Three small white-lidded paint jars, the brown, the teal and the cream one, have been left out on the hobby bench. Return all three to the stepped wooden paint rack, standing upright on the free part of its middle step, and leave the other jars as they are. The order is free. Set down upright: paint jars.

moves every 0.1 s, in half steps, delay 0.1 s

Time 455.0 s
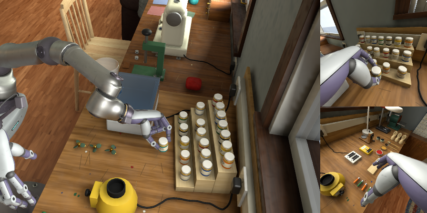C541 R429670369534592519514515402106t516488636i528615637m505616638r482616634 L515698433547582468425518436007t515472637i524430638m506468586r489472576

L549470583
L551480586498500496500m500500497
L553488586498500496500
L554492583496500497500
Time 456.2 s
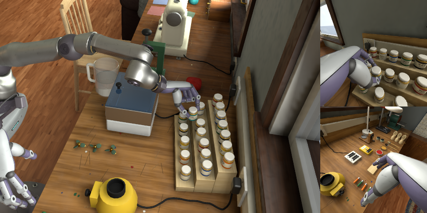C541 R429670370534592519514515402106t516488636i528615637m505616638r482616634 L542692467550579465426519436007t515472637i524430638m505468578r489472571

hold
hold
L512502503500498496500
L525508506499498494500
L526518507500498496500
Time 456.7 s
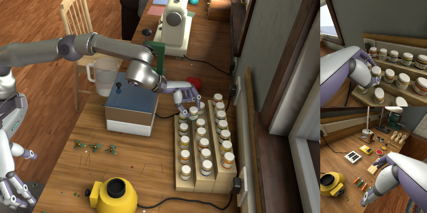C541 R429670369534592519514515402106t516488636i528615637m505616638r482616634 L543692467552578465426520436007t515472637i524430638m506468578r489472571

L518518505
L510516502
L505512502t504487497i499511497
L503508501t501496499i499504499
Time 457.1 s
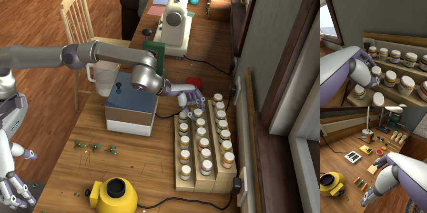C541 R429670369534592519514515402106t516488636i528615637m505616638r482616634 L547696468553577466427521435007t515472637i524430638m505468578r489472571

Lt500501500i500499500
Lt500501500i500499500
Lt500502500i500499500
Lt500502500i500499500
